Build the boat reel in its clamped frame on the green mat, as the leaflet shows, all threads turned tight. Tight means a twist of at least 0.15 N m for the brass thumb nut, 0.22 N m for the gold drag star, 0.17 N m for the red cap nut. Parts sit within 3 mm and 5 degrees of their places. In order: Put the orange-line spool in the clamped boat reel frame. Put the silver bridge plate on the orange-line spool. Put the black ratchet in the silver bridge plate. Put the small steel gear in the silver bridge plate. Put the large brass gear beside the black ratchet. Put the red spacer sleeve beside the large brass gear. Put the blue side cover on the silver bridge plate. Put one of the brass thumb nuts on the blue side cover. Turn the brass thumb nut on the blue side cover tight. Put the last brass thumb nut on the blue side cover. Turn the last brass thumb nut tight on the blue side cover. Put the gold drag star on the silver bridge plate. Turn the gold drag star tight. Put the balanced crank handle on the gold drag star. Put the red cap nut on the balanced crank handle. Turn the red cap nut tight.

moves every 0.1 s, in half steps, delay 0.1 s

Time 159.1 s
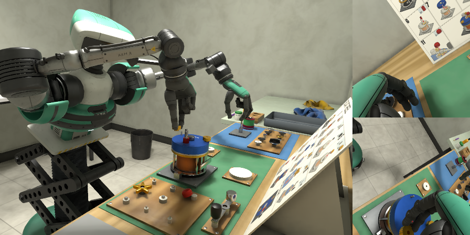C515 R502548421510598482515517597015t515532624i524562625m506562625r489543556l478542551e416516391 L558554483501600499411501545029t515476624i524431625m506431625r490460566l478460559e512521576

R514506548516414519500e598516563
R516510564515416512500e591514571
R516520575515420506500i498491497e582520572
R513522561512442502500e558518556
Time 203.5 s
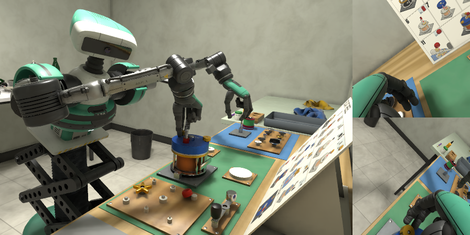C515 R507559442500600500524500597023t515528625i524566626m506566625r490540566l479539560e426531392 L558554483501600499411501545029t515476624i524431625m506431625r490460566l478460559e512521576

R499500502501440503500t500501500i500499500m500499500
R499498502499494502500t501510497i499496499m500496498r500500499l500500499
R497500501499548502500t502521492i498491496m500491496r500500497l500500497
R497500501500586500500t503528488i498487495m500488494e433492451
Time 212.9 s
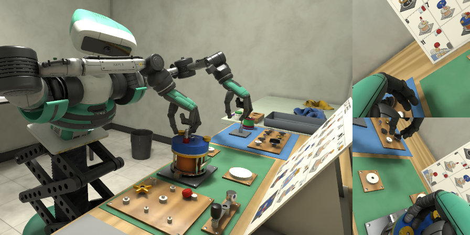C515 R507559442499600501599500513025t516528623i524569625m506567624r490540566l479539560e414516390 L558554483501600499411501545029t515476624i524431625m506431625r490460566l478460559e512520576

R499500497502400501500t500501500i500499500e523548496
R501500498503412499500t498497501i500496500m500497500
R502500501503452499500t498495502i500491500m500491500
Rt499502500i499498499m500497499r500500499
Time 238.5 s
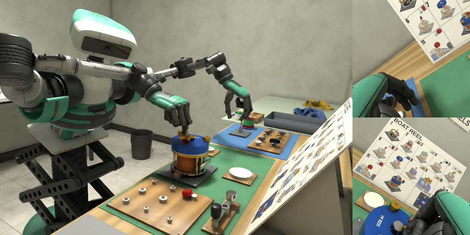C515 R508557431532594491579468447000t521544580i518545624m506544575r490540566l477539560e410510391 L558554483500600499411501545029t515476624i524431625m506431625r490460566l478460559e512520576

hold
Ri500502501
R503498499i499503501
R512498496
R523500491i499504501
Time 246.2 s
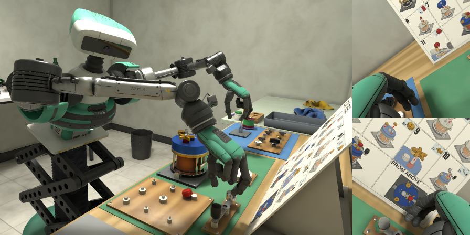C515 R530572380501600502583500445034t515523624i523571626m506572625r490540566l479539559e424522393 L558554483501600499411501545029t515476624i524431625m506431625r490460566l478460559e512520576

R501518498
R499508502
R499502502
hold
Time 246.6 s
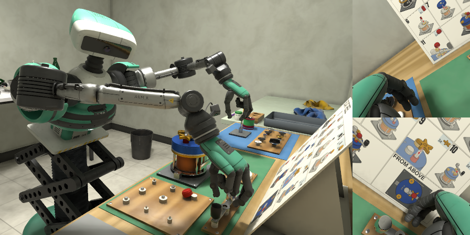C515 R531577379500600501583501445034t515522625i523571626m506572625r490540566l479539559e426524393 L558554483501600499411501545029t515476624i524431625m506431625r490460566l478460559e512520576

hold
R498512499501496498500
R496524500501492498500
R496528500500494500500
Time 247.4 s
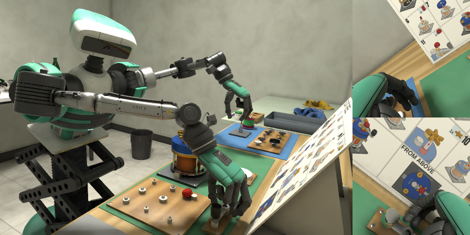C515 R531583379500600501585501448034t515522625i523571626m506572625r490540566l479539559e425527392 L558554483500600499411501545029t515476624i524431625m506431625r490460566l478460559e512520576

Rt500503500i500496500m500498500
Rt500505500i500494500m500496500
Ri500494500m500496500
Rt500505500i500494500m500496501
Rt500505500i500494500m500496500
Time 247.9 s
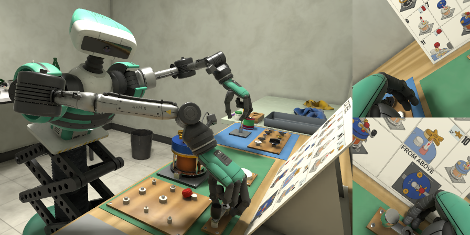C515 R531583379500600502585501448025t515527625i523565626m506568625r490540566l479539559e425527392 L558554483500600499411501545029t515476624i524431625m506431625r490460566l478460559e512520576

Rt500505500i500494500m500495500
Rt500505500i500494500m500494500
Rt500499499i500499499m500495500
Rt500499499m500495500
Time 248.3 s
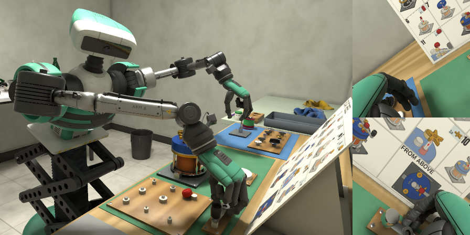C515 R531583379500600502585500448017t515530625i524561627m506562626r490540566l479539559e425527392 L558554483500600499411501545029t515476624i524431625m506431625r490460566l478460559e512520576

hold
Rt501511498i499493499m500498499r500500499
Rt501518496i499490498m500496497r500500497l500500497
Rt501516496i499491498
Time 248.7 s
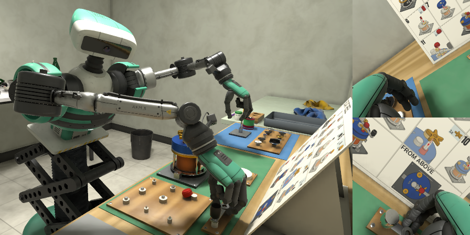C515 R531583379500600501585501448016t515529624i524560626m506560626r490540566l479539559e425527392 L558554483500600499411501545029t515476624i524431625m506431625r490460566l478460559e512520576

Rt501516495i498490497m500494497r500500497
Rt502515496r500500497l501501498
R499494502r500500497l501501498
R499486502r500500497l501501498
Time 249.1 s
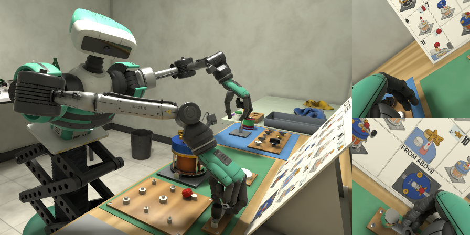C515 R531583379500600502585501448014t515531624i524560626m507560625r490540562l479540556e425527392 L558554483500600499411501545029t515476624i524431625m506431625r490460566l478460559e512520576

R500480500r500500497l500500498
R498478499
R498476499r500501497l500500498
R500476500t503517495i498489496l500501498e499484504
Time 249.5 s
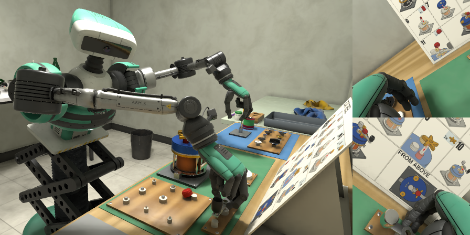C515 R531579379500600502585501448014t515531624i524560626m507560625r490540559l479540553e425526392 L558554483500600499411501545029t515476624i524431625m506431625r490460566l478460559e512520576

R500484500t503519494i498488496m499493497
Rt504521493i498487495m499492497r499501499l500501499
hold
Ri497487495r500501499
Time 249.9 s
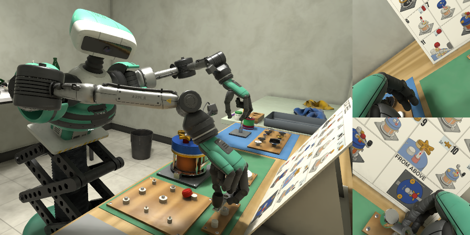C515 R531576379500600502585501448014t515531624i525559626m506559625r490541557l478542551e425524393 L558554483500600499411501545029t515476624i524431625m506431625r490460566l478460559e512520576

R499496504r500501499
R494482511500498500500
R487464523
R474446550501500503500
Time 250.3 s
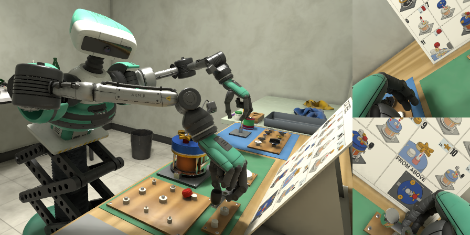C515 R530574380500600502586501449014t515531624i524560626m506559625r490542556l478542551e424523392 L558554483500600499411501545029t515476624i524431625m506431625r490460566l478460559e512520576

R465436575
R458434589e471458498
R453434596501498503500e473458503
R452432599503498503500e480458507
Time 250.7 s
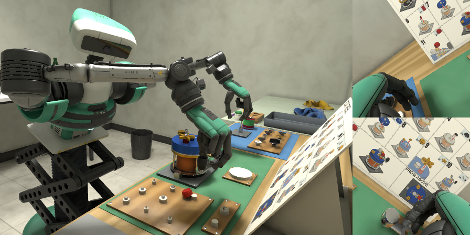C515 R522561397500600502586501449014t515531624i524560626m506559625r490542556l478542551e419516392 L558554483500600499411501545029t515476624i524431625m506431625r490460566l478460559e512520576

R452438597e485460511
R456438594
R458452589503498503500
R469482565i497486495m500494497r500501500
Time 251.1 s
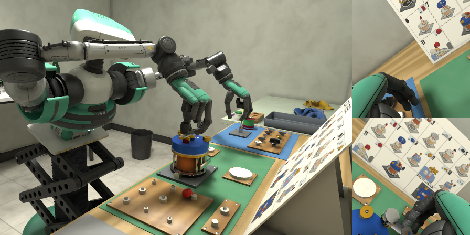C515 R513548418499600503586503450014t516531624i524560626m506559625r490542556l478542551e415508394 L558554483500600499411501545029t515476624i524431625m506431625r490460566l478460559e512520576

R481510538
R492516516
hold
hold
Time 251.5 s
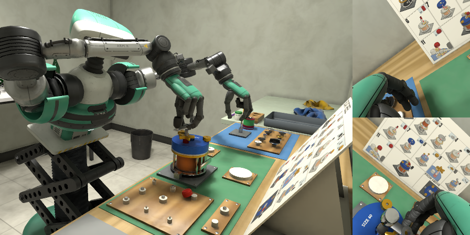C515 R509549425497600504587504450014t516531624i524560626m506559625r490543556l478542551e414506394 L558554483500600499411501545029t515476624i524431625m506431625r490460566l478460559e512520576

hold
R497502503504492501500
R496506505506486502500
R497508501
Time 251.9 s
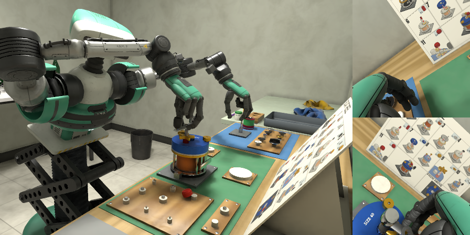C515 R509549426496600506588506454014t516531624i524560626m506559625r490543556l478542551e414507394 L558554483500600499411501545029t515476624i524431625m506431625r490460566l478460559e512520576

R499508497
R500508500t502521493i497485494m500495498
R499508502
hold
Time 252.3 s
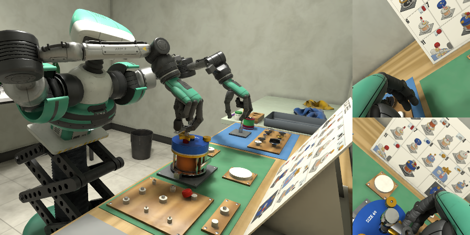C515 R509551426496600507589506456013t515531624i524559626m506559625r490543556l478542551e413508393 L558554483501600499411501545029t515476624i524431625m506431625r490460566l478460559e512520576

R500506500
hold
hold
R498504499
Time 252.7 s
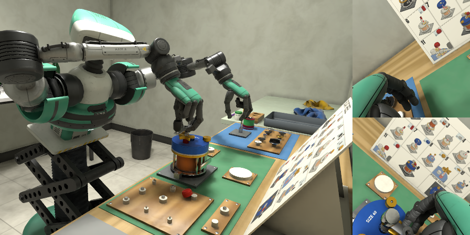C515 R509551426497600507589506456013t515531625i524559626m506559625r490543556l478542551e414508393 L558554483501600499411501545029t515476624i524431625m506431625r490460566l478460559e512520576

R499500497
hold
R501502498500500500500
R502502501e501496503
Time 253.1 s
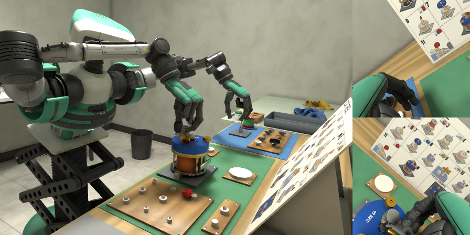C515 R509550425496600507589506456013t514531624i524559626m506559625r490543556l478542551e413508393 L558554483500600499411501545029t515476624i524431625m506431625r490460566l478460559e512520576

R501502503e501496503
Re499496502 L500500500
R499500504t505521493i497485494
R497498503
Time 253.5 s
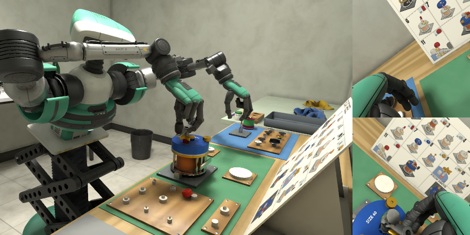C515 R509551426496600507589506456014t514531624i524559626m506560625r490543556l478542551e413508393 L558554483500600499411501545029t515476624i524431625m506431625r490460566l478460559e512520576

hold
R496498500
R496498499
hold
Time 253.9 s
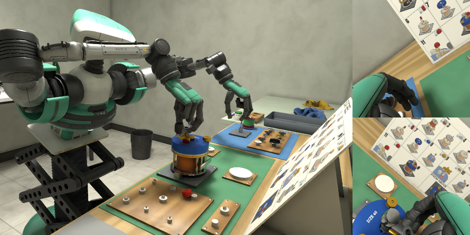C515 R509551426496600507589506456013t515532624i525560626m506560625r490543556l478542551e413508393 L558554483500600499411501545029t515476624i524431625m506431625r490460566l478460559e512520576

R496498499t504519493i496483493m500493497
R498498499
hold
R497500501
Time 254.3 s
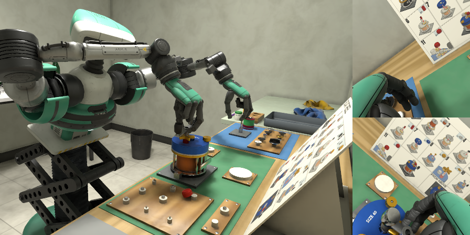C515 R509551426496600507589506456013t516532624i525560626m506560625r490543556l478542551e413508393 L558554483500600499411501545029t515476624i524431625m506431625r490460566l478460559e512520576

R497502501
hold
hold
hold
R496498499
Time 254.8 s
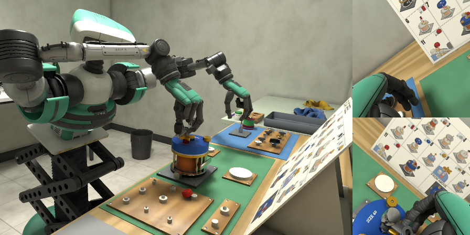C515 R509551426497600507589506456013t516532624i525560626m506560625r490543556l478542551e413508393 L558554483500600499411501545029t515476624i524431625m506431625r490460566l478460559e512520576

R497496497
R497496497
R499496497
R501496498
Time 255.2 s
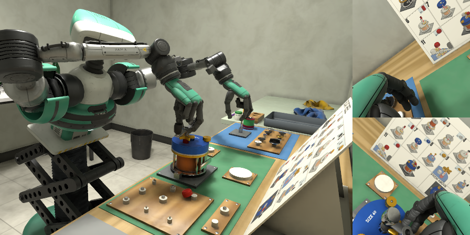C515 R509551425496600507589506456013t516532624i525560626m506560625r490543556l478542551e413508393 L558554483500600499411501545029t515476624i524431625m506431625r490460566l478460559e512520576

R502496501
R501498503
R501500503
R500500504t503520494m500495498
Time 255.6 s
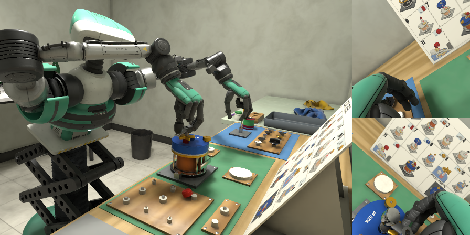C515 R509551425496600507589506456013t516531624i525559626m506559625r490543556l478542551e414508393 L558554483501600499411501545029t515476624i524431625m506431625r490460566l478460559e512520576

hold
R499498504
R496498505
R494498504
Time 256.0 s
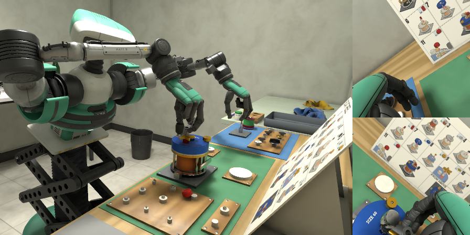C515 R509551426496600507589506456014t515531625i525558625m506560625r490543556l478542551e414508393 L558554483500600499411501545029t515476624i524431625m506431625r490460566l478460559e512520576

R493498502t505519494i496485494m500492497
R494498500
R494498500
R494498500
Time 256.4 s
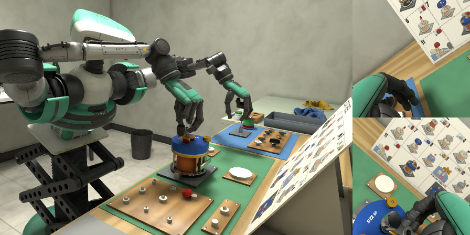C515 R509551426497600507589506456013t516532624i525559626m507561626r490543556l478542551e413508393 L558554483500600499411501545029t515476624i524431625m506431625r490460566l478460559e512520576

R494500498
R495500496
R497500497
R498500499
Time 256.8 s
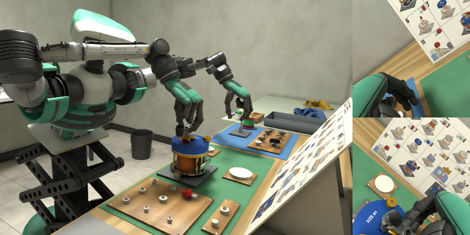C515 R509551426497600507590506456013t517532625i525559626m507561626r490543556l478542551e413508393 L558554483500600499411501545029t515476624i524431625m506431625r490460566l478460559e512520576

R499500502
R497502501t501518494
R497504501
hold
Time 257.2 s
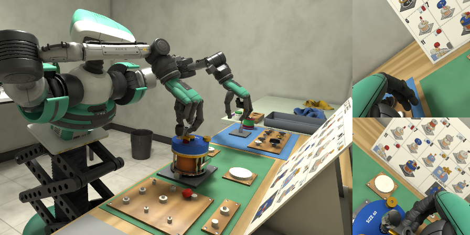C515 R509551426497600507589506456013t517532625i525559626m507561626r490543556l478542551e413508393 L558554483500600499411501545029t515476624i524431625m506431625r490460566l478460559e512520576

hold
hold
R497502501493506502500
R499506502485514505500
